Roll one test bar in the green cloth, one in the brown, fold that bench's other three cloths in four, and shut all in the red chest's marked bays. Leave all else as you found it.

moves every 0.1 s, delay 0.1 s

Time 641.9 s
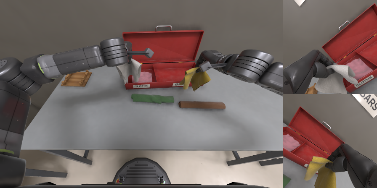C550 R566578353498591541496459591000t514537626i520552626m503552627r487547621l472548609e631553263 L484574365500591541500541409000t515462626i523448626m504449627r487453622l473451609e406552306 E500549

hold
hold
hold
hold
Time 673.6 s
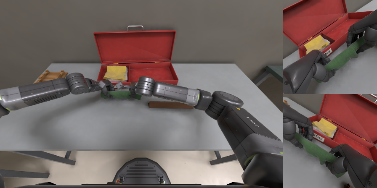C551 R485624348476597499489498599001t519543621i525565626m504552622r488553619l472556609e577585304 L454624350524597497478503403017t519467623i519433625m503436625r488437620l473439609e377561278 E500549

hold
Ri494473490
Ri494472490
hold
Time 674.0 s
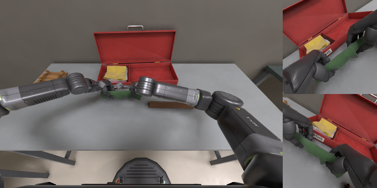C551 R485624348476597499488498599000t518543621i521565626m504551622r488553619l472555609e577585304 L454623350524597497478503403016t519466623i519433626m504437625r488437620l473439609e377561278 E500549

Rt502528485
hold
Rl501499500
hold
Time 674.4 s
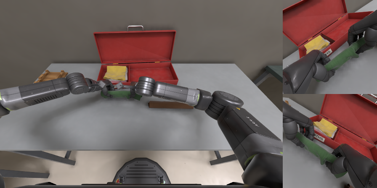C551 R485624348476597499488498599000t519542621i515563625m504551622r488553619l472555609e577585304 L454623350524597497478503403015t518465623i519433626m504437625r488437621l473439609e377561278 E500549

hold
L501498499500500500500
hold
hold
